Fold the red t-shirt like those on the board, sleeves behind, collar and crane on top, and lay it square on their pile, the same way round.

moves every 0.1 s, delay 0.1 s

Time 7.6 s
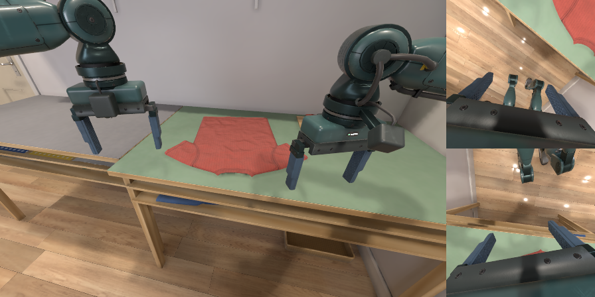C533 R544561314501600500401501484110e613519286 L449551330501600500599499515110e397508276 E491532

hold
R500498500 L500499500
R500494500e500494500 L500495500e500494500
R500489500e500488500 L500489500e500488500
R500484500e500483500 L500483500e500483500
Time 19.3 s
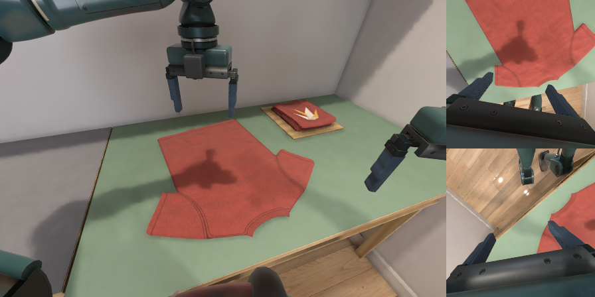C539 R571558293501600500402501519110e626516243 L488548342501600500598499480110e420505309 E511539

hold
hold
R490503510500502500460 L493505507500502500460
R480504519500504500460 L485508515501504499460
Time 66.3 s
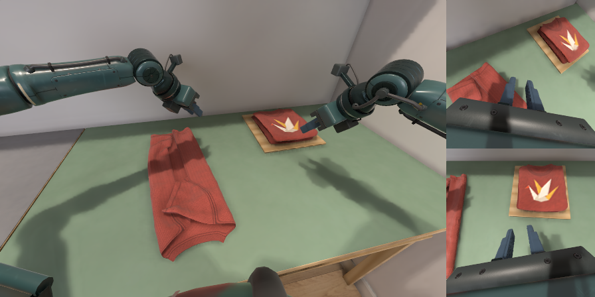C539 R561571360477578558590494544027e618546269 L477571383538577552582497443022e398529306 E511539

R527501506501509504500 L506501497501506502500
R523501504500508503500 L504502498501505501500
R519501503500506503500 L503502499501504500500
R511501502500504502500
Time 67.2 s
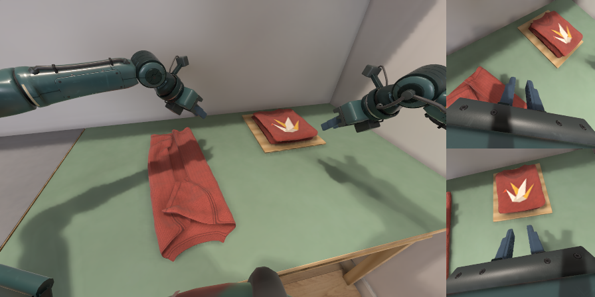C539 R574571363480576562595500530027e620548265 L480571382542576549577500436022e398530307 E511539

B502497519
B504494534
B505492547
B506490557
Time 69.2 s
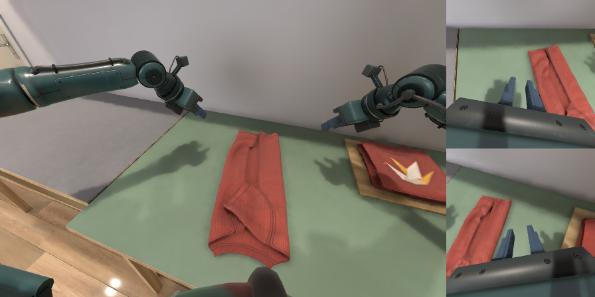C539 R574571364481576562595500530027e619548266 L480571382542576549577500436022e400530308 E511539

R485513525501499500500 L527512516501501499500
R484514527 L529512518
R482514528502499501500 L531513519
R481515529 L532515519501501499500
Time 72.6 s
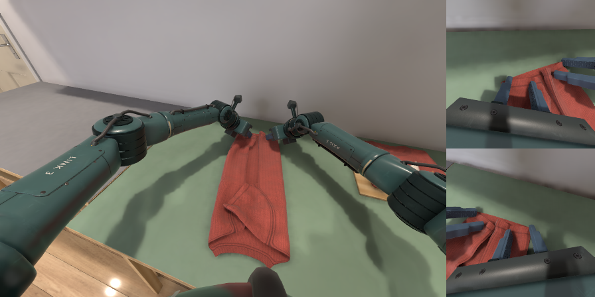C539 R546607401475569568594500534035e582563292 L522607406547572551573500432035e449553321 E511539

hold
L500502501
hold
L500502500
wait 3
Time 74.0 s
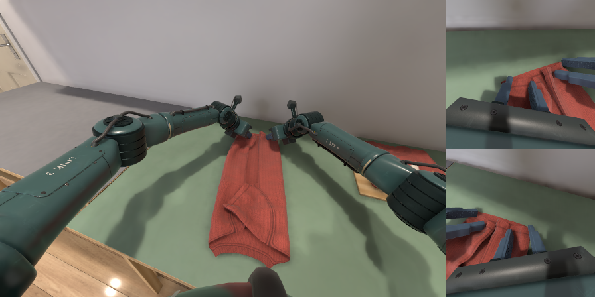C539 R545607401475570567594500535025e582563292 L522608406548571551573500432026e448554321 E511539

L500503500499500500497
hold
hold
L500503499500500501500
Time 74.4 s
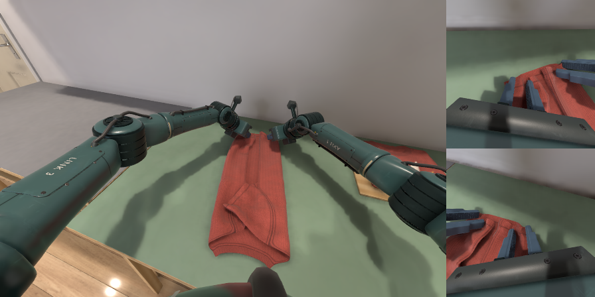C539 R546607401475569568594500535022e582563292 L522608406548571551573500432023e448554321 E511539

hold
hold
hold
R501503499499500499490 L500503499499500500490
hold
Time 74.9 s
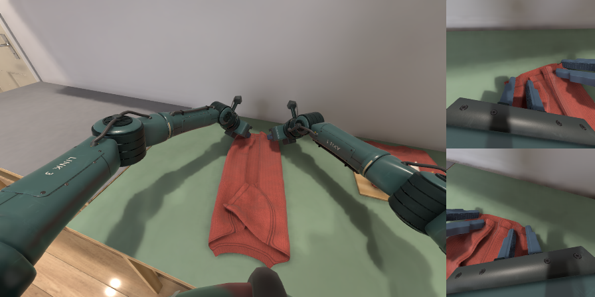C539 R546607401475569568594500535022e582563292 L522608406547571551573500432023e448554321 E511539

hold
L500503499499500500497
hold
hold
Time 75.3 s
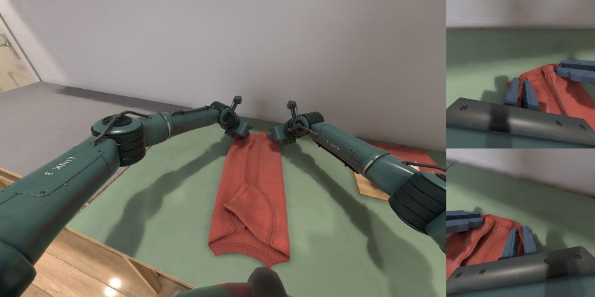C539 R545607401475569568594500535012e582563292 L522608406548571551573500432011e448554321 E511539

hold
hold
R502503499
hold
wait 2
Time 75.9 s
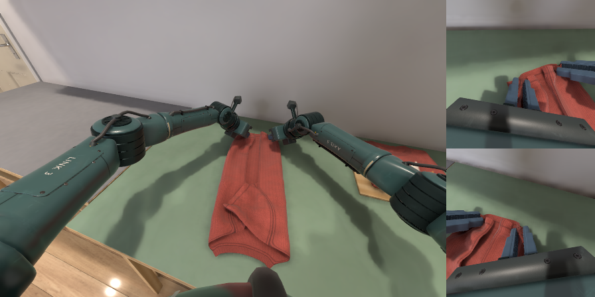C539 R546607401475569568594500535012e582563292 L522608406548571551573500432011e448554321 E511539

R501503500499500500494 L500503499500500501494
R501503499499500500494 L499503499500500501494
L499503499
hold
hold
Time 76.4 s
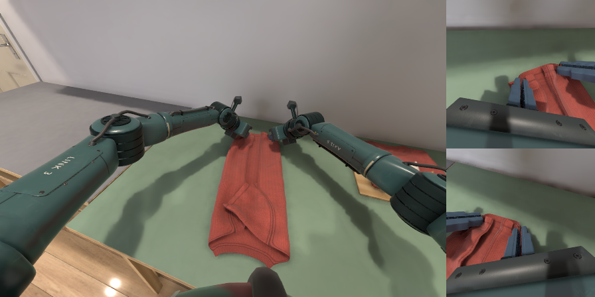C539 R545607401475569567594500535006e583563292 L522608406547571551573500432004e447553321 E511539

hold
L499503500499500500490
hold
hold
hold
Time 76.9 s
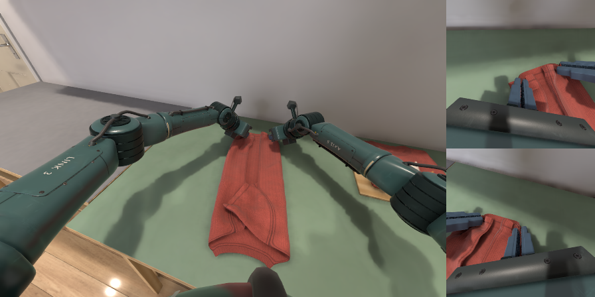C539 R545607401475569567594500535006e583563292 L522608406548571551573500432004e447554321 E511539

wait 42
L500503499
hold
hold
R501499497 L499498497e496493501
R500495494 L498494494
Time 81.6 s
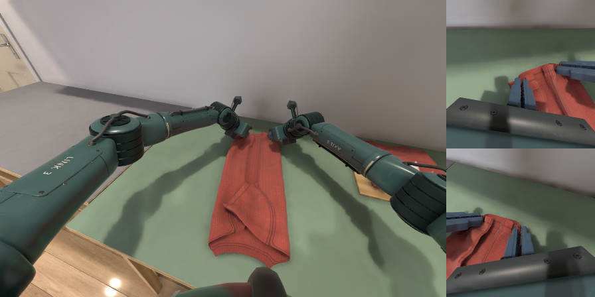C539 R545606400475570567594500535006e583563291 L521607405548572551573500432004e446552321 E511539

R499490492500499499490 L497489492500501500500
R498486490 L497486490
R498484488500499500500 L497484488500501500500
R497484486 L497484485500501500500
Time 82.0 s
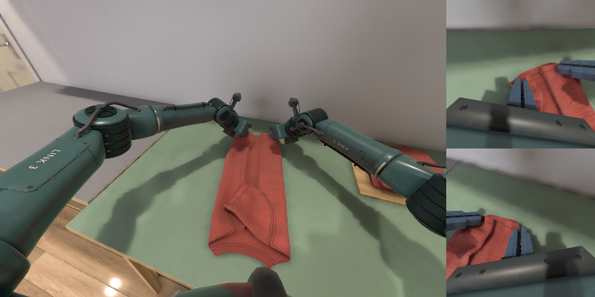C539 R545601395475570567593500536005e589562289 L520602401548572551573500431004e440548322 E511539

R497483484500498500500 L496483483500502500500
R496483482 L495484481
R496483480500498500500 L495483480500502499500
R496484479 L495483478e479484496
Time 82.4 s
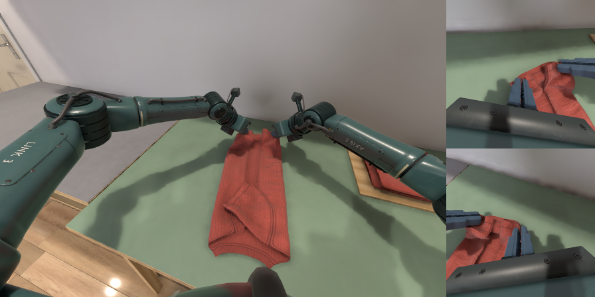C539 R543594387473570566593499538005e597559286 L518595393550571550571500430004e431542321 E511539

R495484477 L494484476500502500500
R495485475500498500500 L494485474
R494486474 L494487474500501500500
R494487474500498500500 L494488474500502499500
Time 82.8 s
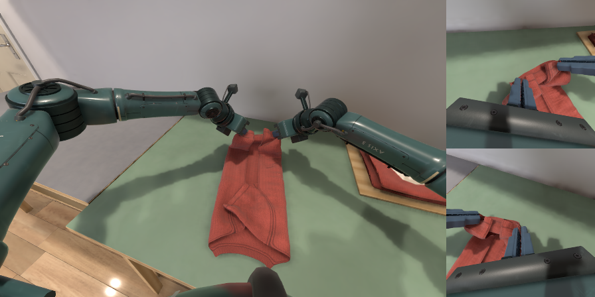C539 R541588376472570566592499540005e604558281 L516588382551571549570500428004e422536319 E511539

R495489474 L493489474
R495491474499498500500 L494491473500501500500e485491494
R495493475 L495493474500502500500e487490494
R495494476 L494494476e486495494
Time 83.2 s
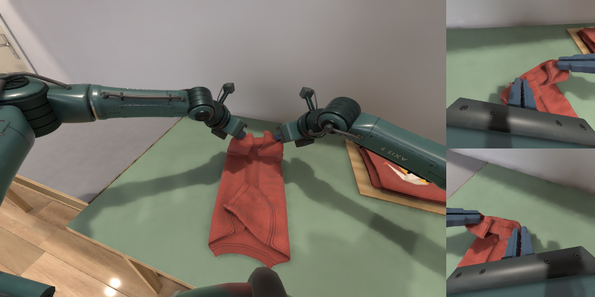C539 R539583365471570565591499542005e609556277 L513584370552570548568500427004e415533316 E511539

R495496477500499500500 L494495478500501500500e486498494
R496498479500498500500 L495497479500501500500e489499495
R496499482 L497498482500501500500e492498496
R497498486 L497499485
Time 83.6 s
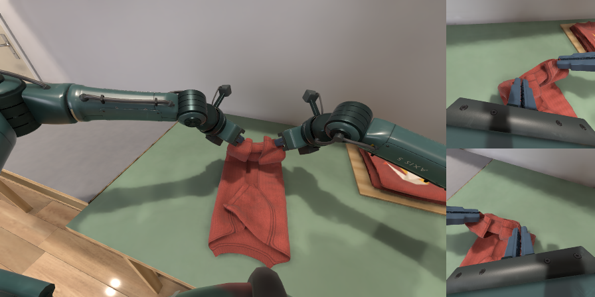C539 R538582356469570565590500543005e612556273 L511582361553570548567500426004e410532314 E511539

R498499492 L498500491500501500500
R499500497
hold
hold
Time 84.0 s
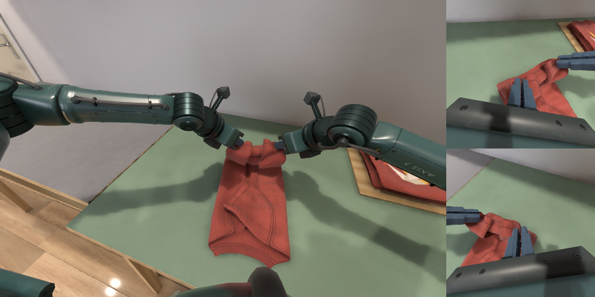C539 R537582353469570565590500543005e613556272 L511582359553570547566500425004e409532313 E511539

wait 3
R500495500e501492500 L500496500e500496500
R500488500e501484500 L500488500e500488500
R500481500e500480500 L500480500e500481500
R500476500e500478500 L500475500e499477500
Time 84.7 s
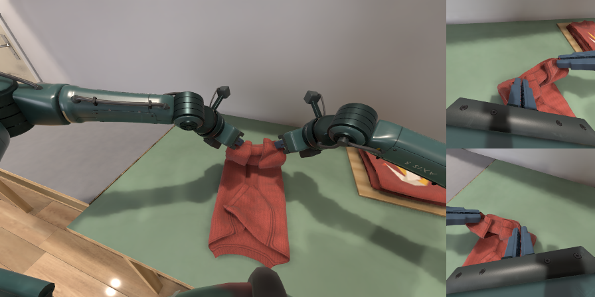C539 R537581353469570565590500543005e613554272 L511582359553570547566500425004e409531313 E511539

R500474500e500476500 L500474500e499476499
R500476500e500477500 L500476500e499477499
R500479500e500479500 L500479500e500478500
R500479500e500479500 L500480500e500479500
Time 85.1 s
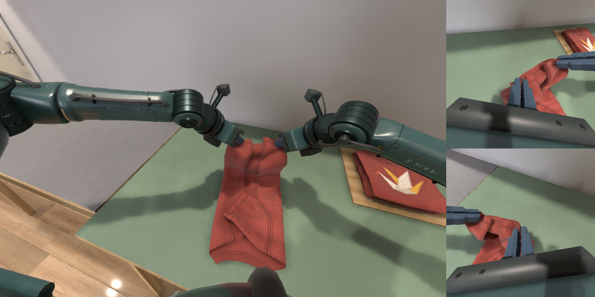C539 R537580353469570565590500543005e613554273 L511580359553570547566500425004e409530313 E511539

R500479500e500479500 L500479500e500479500
R500482500e500480499 L500481499e500480500
R500487500e501483499 L500487500e500484500
Le499492500
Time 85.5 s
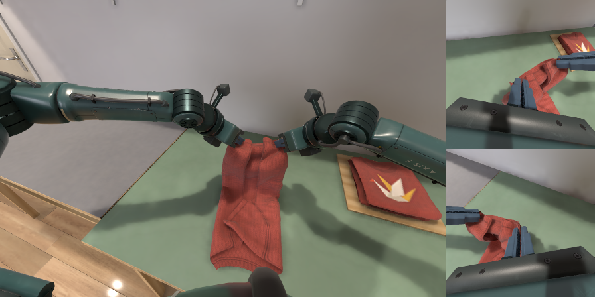C539 R537581354469570565590500543005e613554272 L511581359553570547566500425004e409531313 E511539

hold
hold
hold
hold
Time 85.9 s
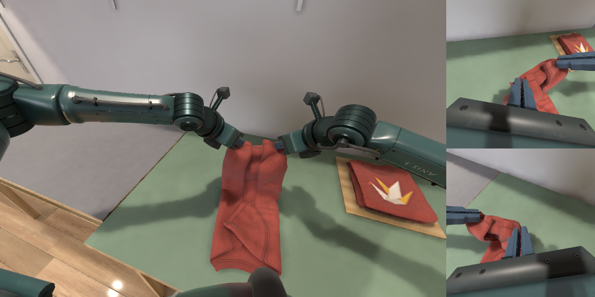C539 R537582353469570565590500543005e613555272 L511582359553570547566500425004e409532313 E511539

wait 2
R499499496500498500500 L499499496500501500500
R499499492500497499500 L498499492501502500500
R498500489500497499500 L498499489501503501500
R497501488500496499500 L497500487500504501500
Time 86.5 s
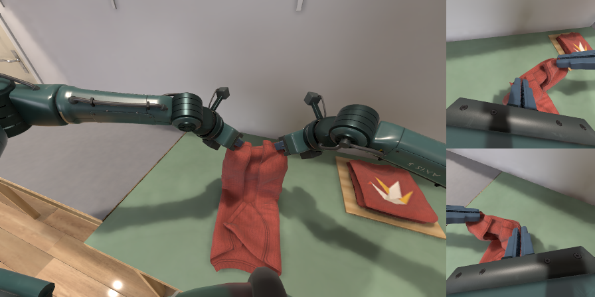C539 R537581351468570564589499546005e614555271 L510582357554570547565500424004e407532313 E511539

R497502486500496499500 L496502486500504501500
R497504484500496499500 L496504484501505501500
R497506482500495499500 L497506482501505501500
R497508481500494499500 L496507481501505501500
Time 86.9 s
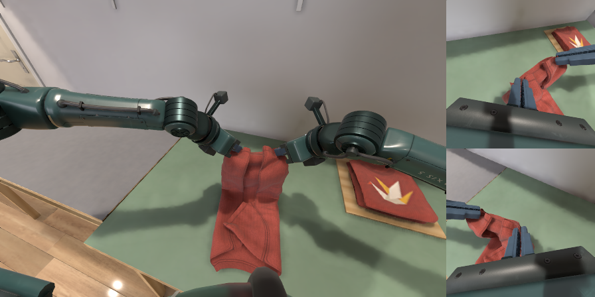C539 R535583345465570562586498551005e617555268 L508583350556570544560502420004e404533311 E511539

R496510480500494499500 L496510480501505501500
R496512479500495499500 L495512479501505501500
R496514478500495499500 L495514477500506501500e491505495
R496516478500494499500 L495516477500506501500e494504496
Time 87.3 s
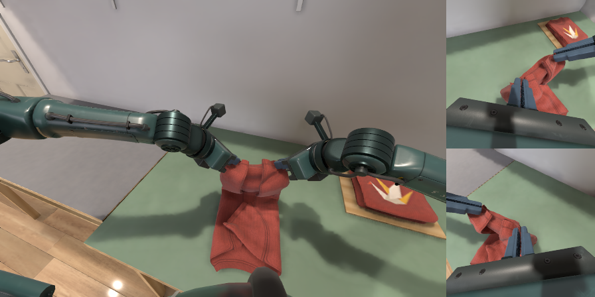C539 R534587336461571559582496558005e620558263 L507588341558570541554504416004e400535309 E511539

R496519478500494498500 L496518477501506501500
R496520477500494498500 L495520477501506501500
R495522477500494499500 L495521478501506501500
R495523478500494499500 L495522478501505501500
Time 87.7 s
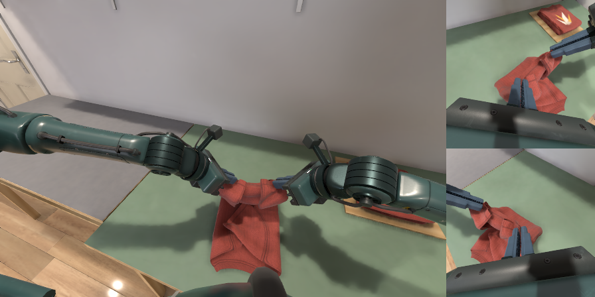C539 R532596326458572556576494565005e622561258 L504596331560571536546506411004e397540307 E511539

R496524480500494499500 L496523479501505501500
R496524480500494498500 L496524481500506501500
R497524482500495498500 L496524482500506501500
R497524483500495499500 L497523483501505501500
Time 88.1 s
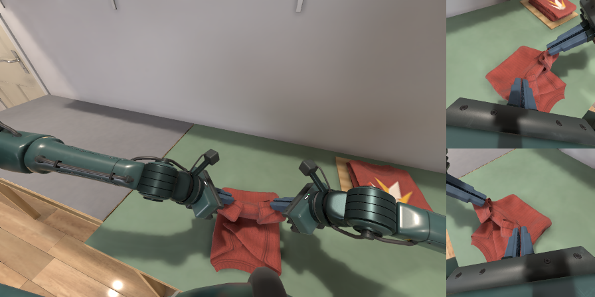C539 R530607317455572552570493571005e623566253 L503607322562572532538508408004e396547306 E511539

R497523484500495499500e502507492 L497522485501504501500
R498522486500496499500e501505494 L497522487501504501500e500512499
R498521489500496499500 L498521489501504501500e499510499
R499519490500496499500 L498519490500504501500e501511498
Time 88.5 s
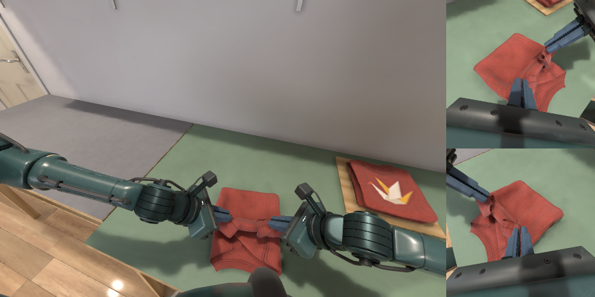C539 R529616310452573549565492575005e623568250 L501617316563572529532510406004e395553305 E511539

R499517491500496499500 L498517491500504501500e500509498
R499514493500497499500 L499514493e500507499
R499508496 L500508497501501500500e500504500
hold
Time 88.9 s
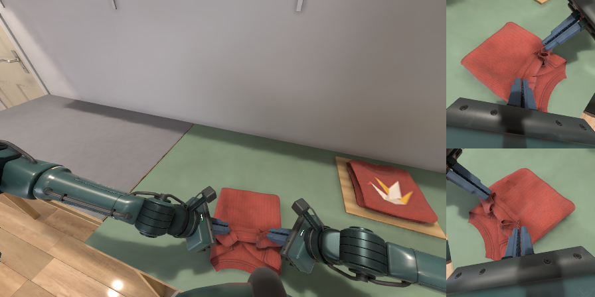C539 R529623307451573547561491578005e623570248 L501624312564573526528511404004e396556304 E511539

L500500500
hold
hold
hold
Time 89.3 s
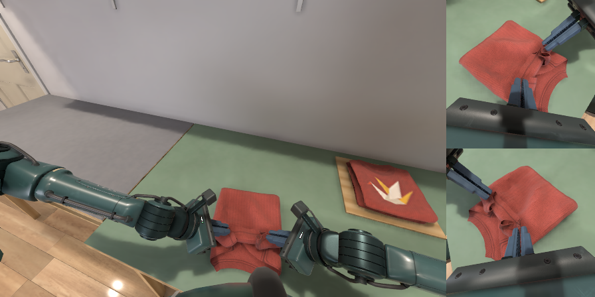C539 R529623307451573547561491578005e623570248 L501624312564572527527511405004e396556304 E511539

hold
L500500499
R499501497 L499501496
R499502493 L498501493
R499502491 L498501492
R498502491 L498501492
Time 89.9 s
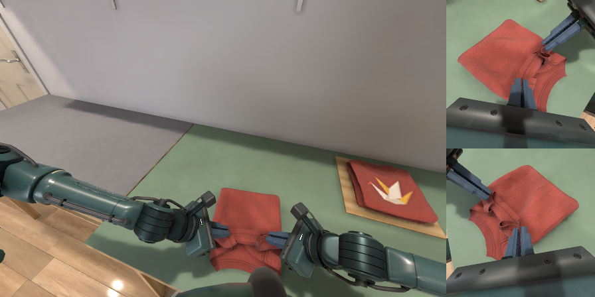C539 R528624305451573547561491578005e623571247 L500624310564572527528511405004e395557303 E511539

R499501494 L499501495
hold
hold
hold
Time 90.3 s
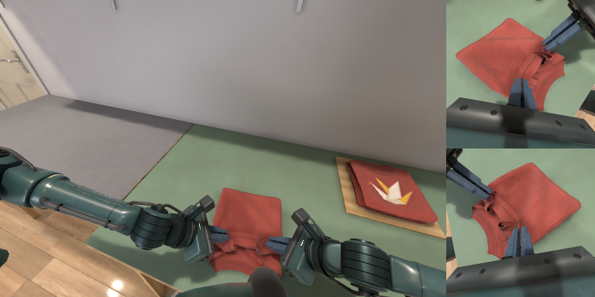C539 R528624303451573547562491578005e623572246 L500624309564572527527511404004e395558303 E511539

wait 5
R499500497500499500512 L499500497499501500511
R499501495499498500500 L498501494498502500500
R499501493498498500500 L498501493498503501500
R499500492498498501500 L498501492498503501500
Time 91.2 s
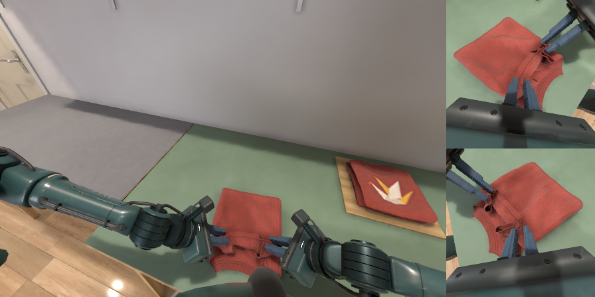C539 R528624302450574545560492579017e623571246 L499625307564573524526510404015e394557303 E511539

R498500491498497501500 L498501490497503501500
R498501490498496500500 L497501489497503501500
R498501489498496500500 L497500490497503501500
R498501489498497500500 L497501490497504501500
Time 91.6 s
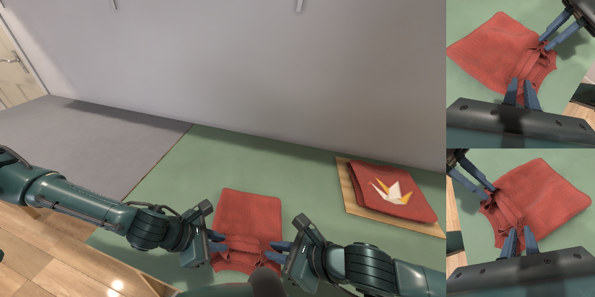C539 R527625297448575541556494583017e624570245 L498625303564575518521506402015e394556302 E511539

R498501490498497501500 L497501490497504501500
R499501490497497501500 L497501490498503502500
R499500490497497500500 L498501490498503502500
R498500491498497500500 L498501491497503501500
